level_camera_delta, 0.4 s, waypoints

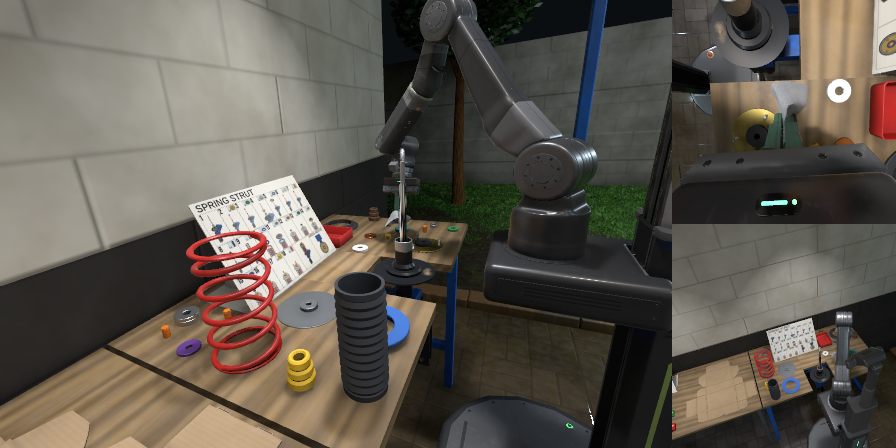R 186 298 1003, -15 94 -31, -91 -1 42, 3. Base. Camera 418, -2 30 95, 100 8 0

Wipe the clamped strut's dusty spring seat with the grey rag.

R530506391484508508502 B500500500
